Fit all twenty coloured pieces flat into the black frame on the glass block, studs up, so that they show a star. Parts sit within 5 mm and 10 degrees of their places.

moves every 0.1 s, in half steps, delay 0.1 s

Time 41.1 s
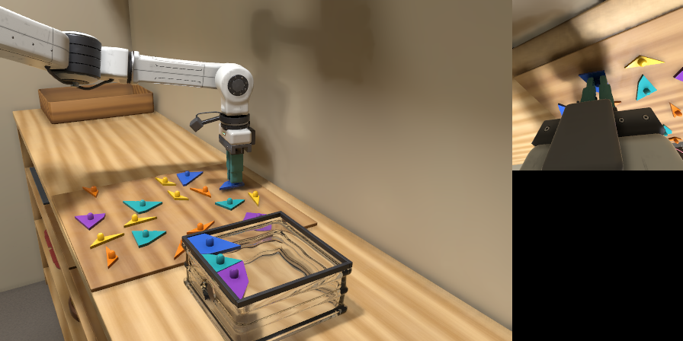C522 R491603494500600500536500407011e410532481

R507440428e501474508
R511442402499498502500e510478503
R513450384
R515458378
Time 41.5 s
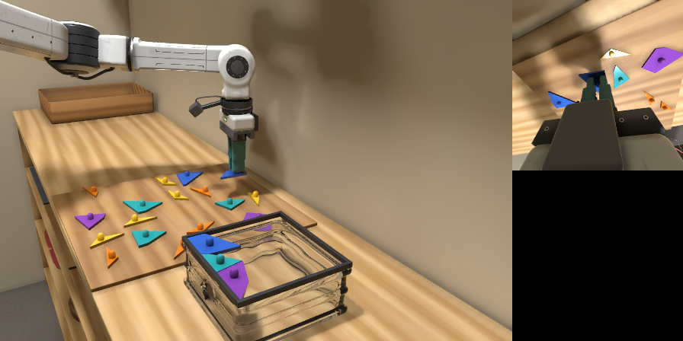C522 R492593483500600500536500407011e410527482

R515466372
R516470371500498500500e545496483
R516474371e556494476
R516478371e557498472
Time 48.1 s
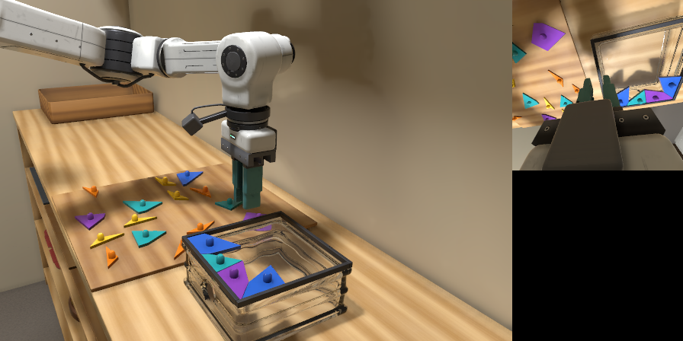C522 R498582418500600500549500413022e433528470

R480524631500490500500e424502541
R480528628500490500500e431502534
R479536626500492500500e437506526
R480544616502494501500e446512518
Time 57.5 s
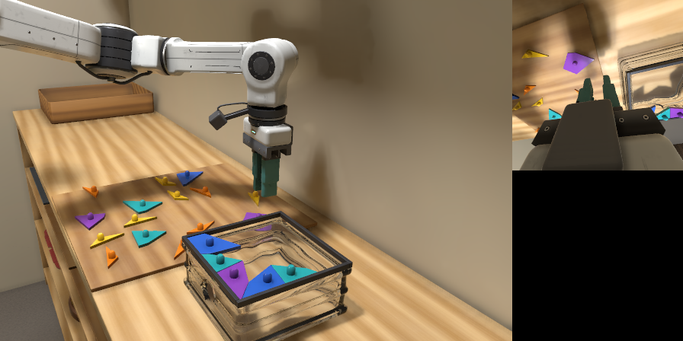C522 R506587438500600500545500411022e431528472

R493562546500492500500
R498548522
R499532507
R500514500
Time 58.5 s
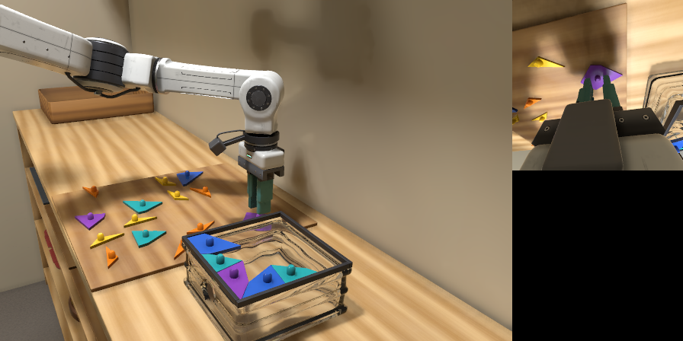C522 R505601450500600500551500414022e426534473

R501516498
R498518499
R498514499500500500478
R500510500
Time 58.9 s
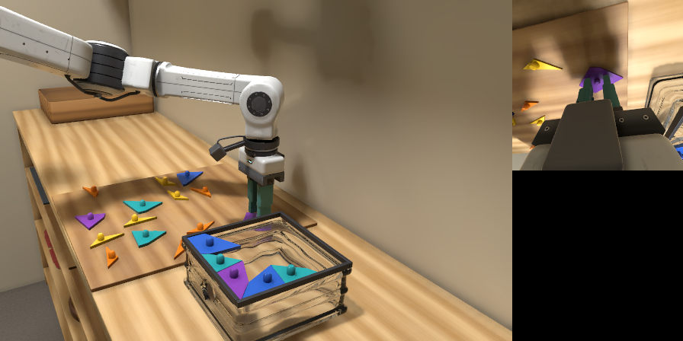C522 R505604450500600500551500414022e426536472

R500506500
hold
hold
hold
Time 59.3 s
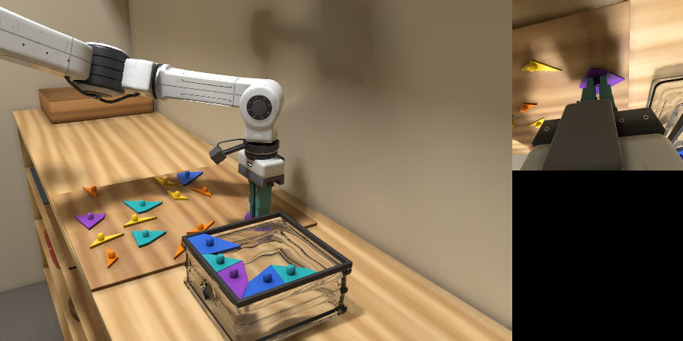C522 R505606450500600500551500414011e426536472

R500488500
R498474499
R501450496500506500500e504472511
R505430488500514500500e511460512
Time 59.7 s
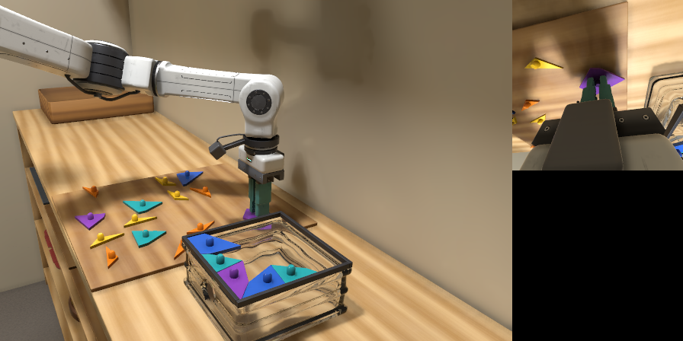C522 R505602450500600500550500414011e426536472

R509414471500532500500e521452507
R514410452500550500500e528450500
R517420439500562500500e539454491
R519438433500570500500e542462483
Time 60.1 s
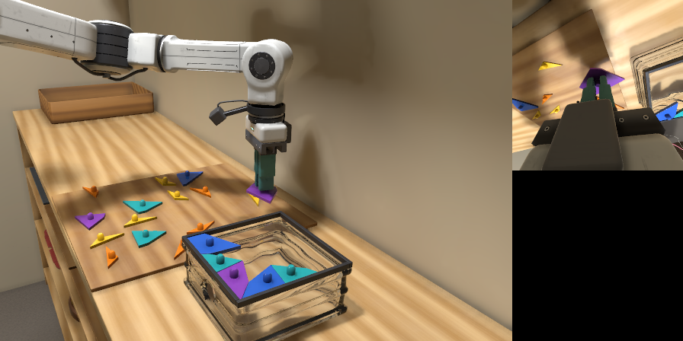C522 R507584442500600500525500403011e429526474

R519456430500574500500e545468477
R520466428500576500500
R520476428500576500500
R520482428500576500500
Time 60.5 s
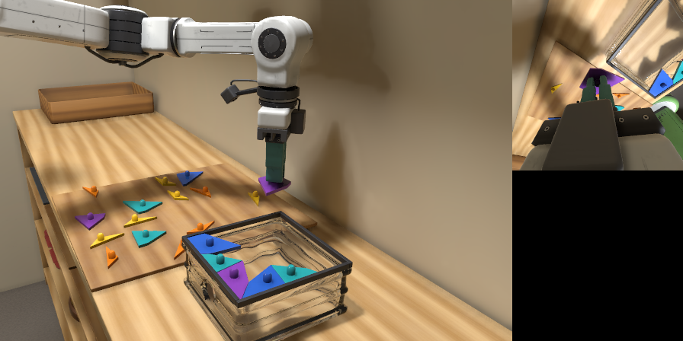C522 R512575428500600500470500405011e439519469

R519488430500576500500
R520492428500576500500e541484463
R520496428500576500500e540486461
R520500428500578500500e541488456
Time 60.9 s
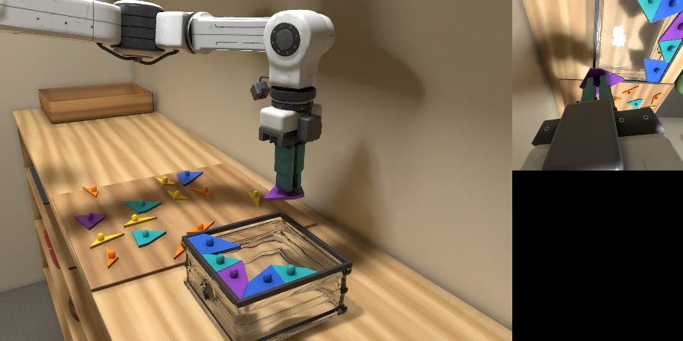C522 R516573412500600500424500435011e448516462

R520504428500578500500
R520508428498576499500
R519516430498574499500
R519520433500572500500
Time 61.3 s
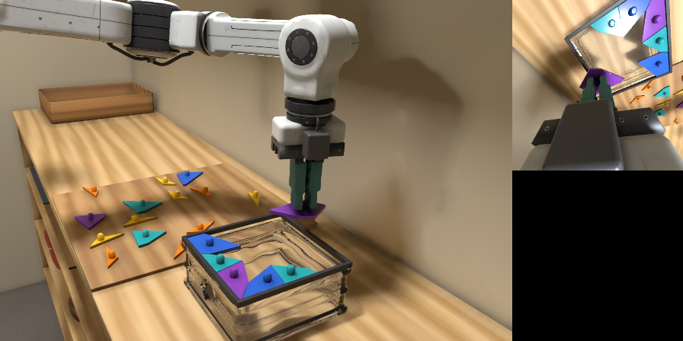C522 R521575397500600500401500486011e457515452

R517524442500562500500e528502453
R513526453500550497500
R507524472500532497500
R503522484500516500500
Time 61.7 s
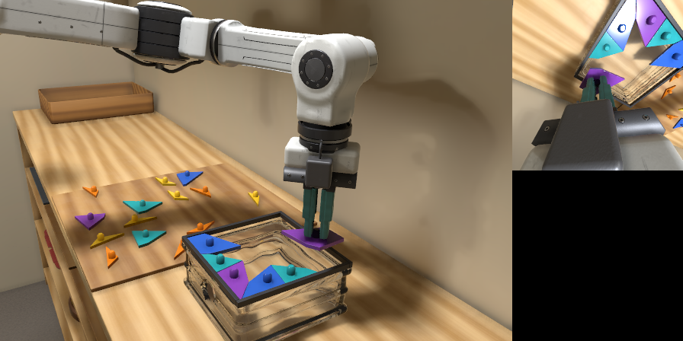C522 R524580386500600500404500528011e462516442

R501512496500506500500
R500504497
hold
R500500500
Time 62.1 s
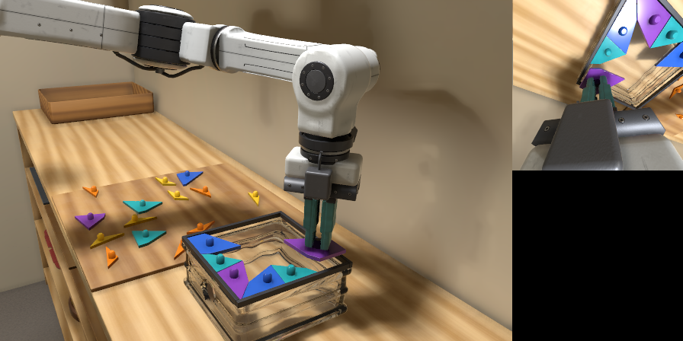C522 R524582385500600500405500532011e463518440

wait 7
R500500500
R500506500
R500510500
R500512500
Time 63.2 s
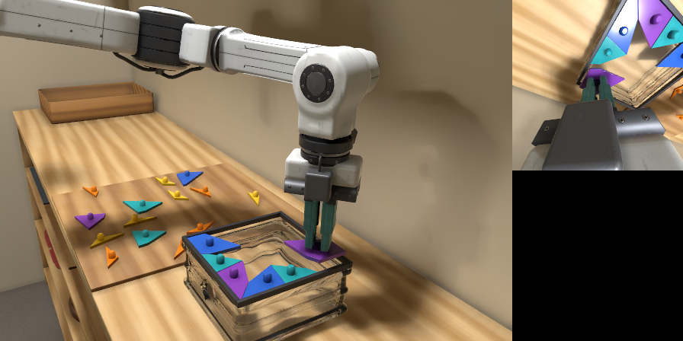C522 R524583385500600500405500532011e463518440

R500510500
R500510500
R500510500
R500510500
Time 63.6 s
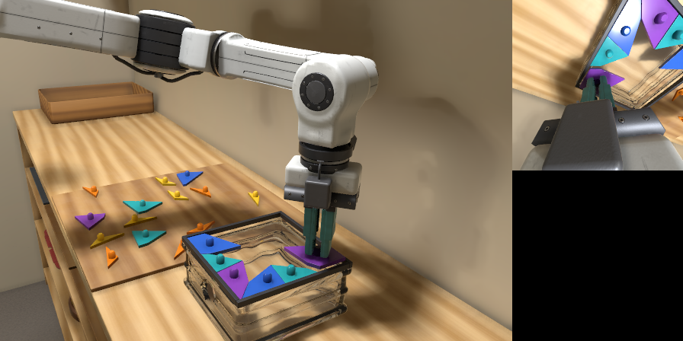C522 R524586385500600500405500532011e463520440

R501506498
R503504500
R503502500
R500502500
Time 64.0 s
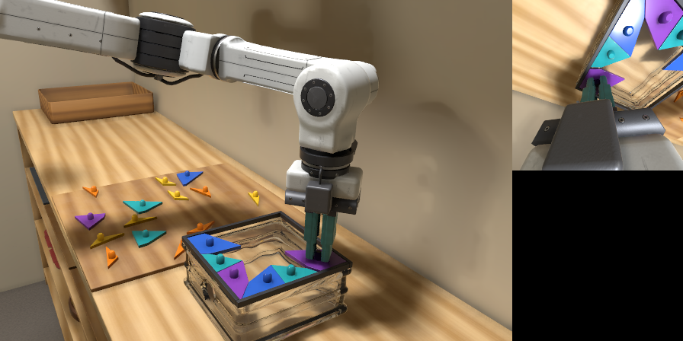C522 R525587385500600500405500532011e463520439

hold
hold
R500500500500500503511
hold
R500500500500500500500
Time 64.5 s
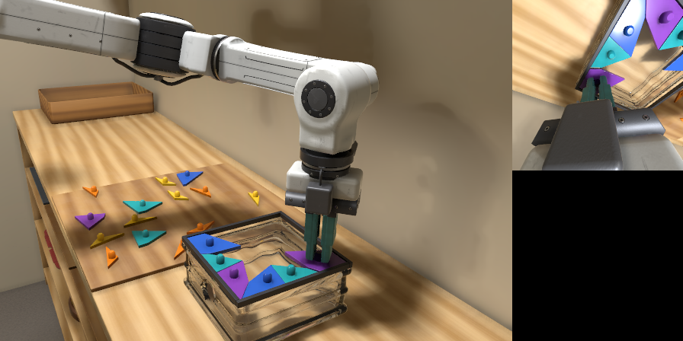C522 R525588385500600500405500532011e463521439

hold
hold
R498498499
hold
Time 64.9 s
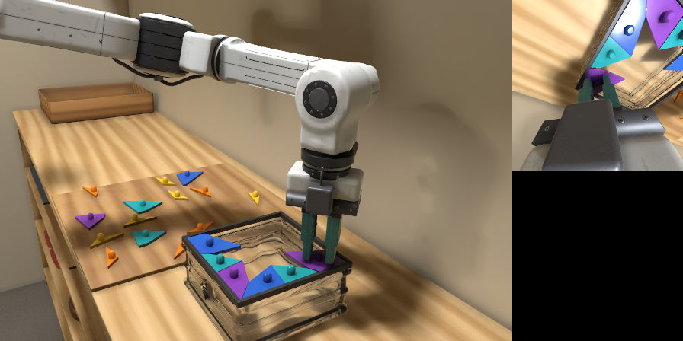C522 R525588385500600500405500532022e463521439

hold
hold
R500490500
R497478503
R481466513500498500500
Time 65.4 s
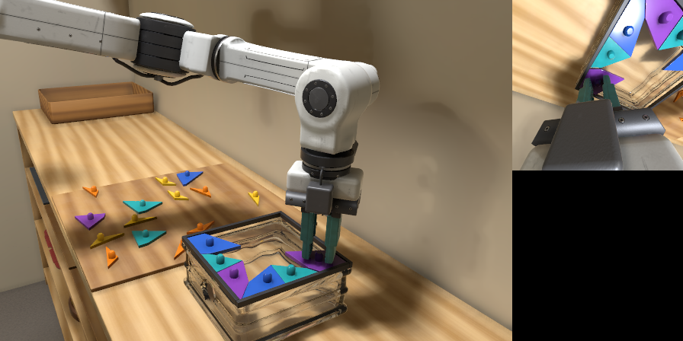C522 R525587385500600500405500532022e463520439

R461464525500494500500e477482546
R433470543500492500500e459486572
R412482557500490500500e443492588
R398492566500488500500
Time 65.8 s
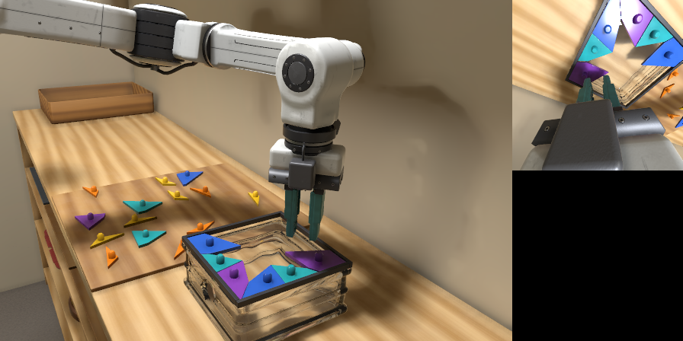C522 R517580390500600500404500529022e458517448

R394498568499486502500
R393506570500486503500
R393512570500486503500e406512576
R394516568502486501500e400510571
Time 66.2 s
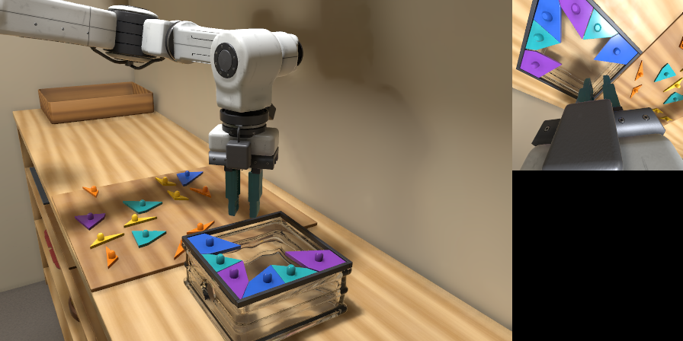C522 R495580404500600500402500520022e441519467

R394522568500488500500e392510564
R396528567499488502500e386512556
R396532567500488503500
R404542563502488501500
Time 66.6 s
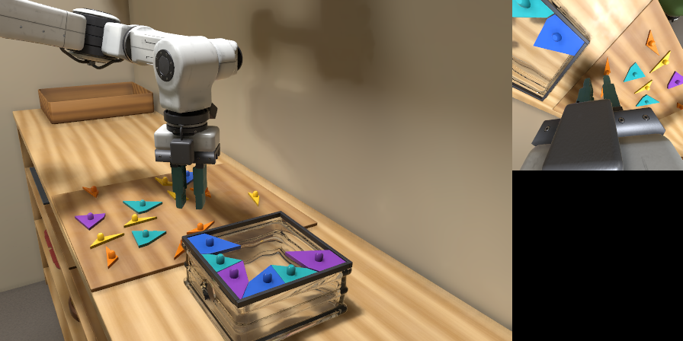C522 R472584418501600500401501510022e418521481

R412552557500488500500
R433556543499492502500
R457554527499494502500
R479544513
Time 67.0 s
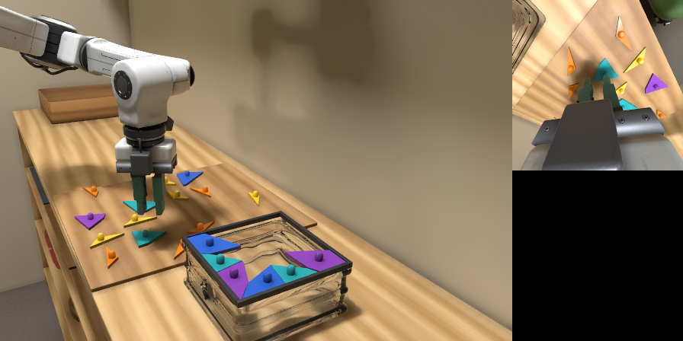C522 R454594430501600500400501502022e394526486

R491530505
R499514502
R501504498
hold
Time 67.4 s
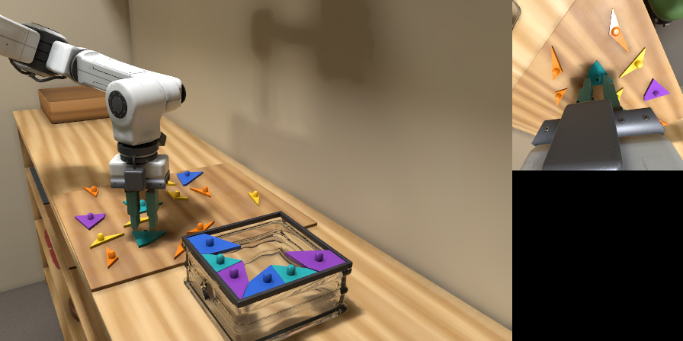C522 R451601432500600500400500501022e390529486

hold
hold
R500508500
R501516498
R501518498
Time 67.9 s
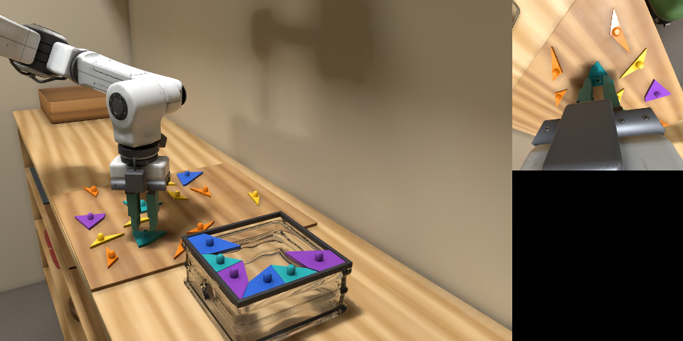C522 R451603432500600500400500501022e390529486

R500516500502500501478
R499510502
R500504500
R500502500
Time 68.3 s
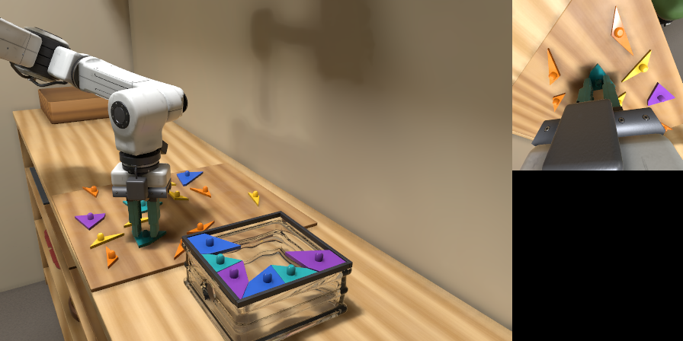C522 R452606432499600500400499501022e391531485

hold
hold
hold
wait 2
R500488500
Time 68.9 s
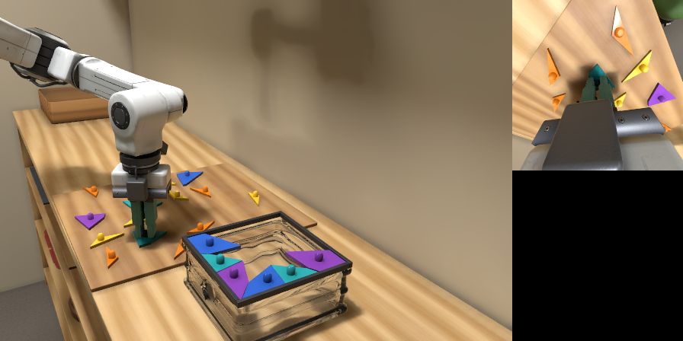C522 R452606432499600500400499501011e391531485

R501472498498498499500
R509452495500488500500
R519438490500474500500
R534432481500454500500e544486497
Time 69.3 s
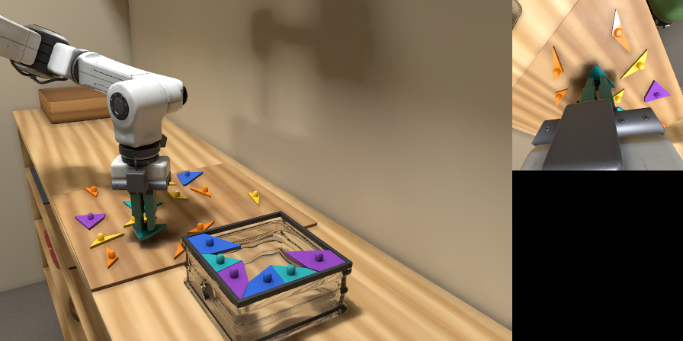C522 R452600431500600500400500497011e391529486

R547436474500436500500
R555448471500426500500
R557460469500424500500
R558468470500422500500
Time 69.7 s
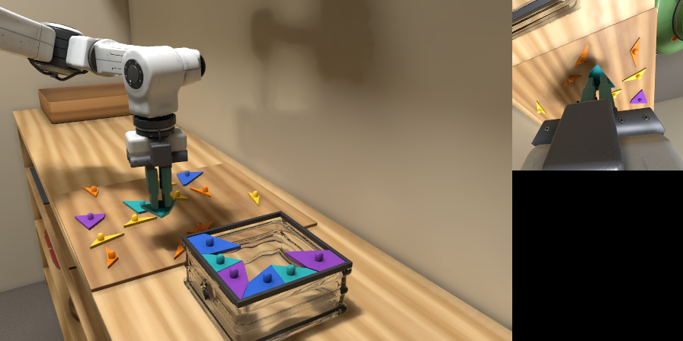C522 R462587427500600500410500456011e402529484

R558472470500422500500
R558476470500422500500e565508471
R558480468500422500500e567488475
R558484468501420498500e566476477
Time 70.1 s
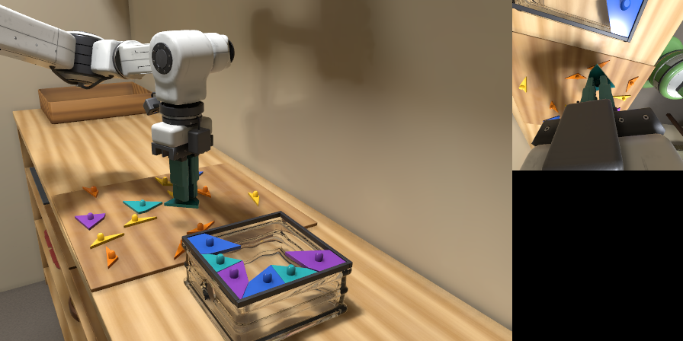C522 R474581420500600500448499414011e416532479

R558486470501420498500e560486472
R558488470500420500500e554502466
R558490470500422500500e552510462
R560492469501422498500e550510461
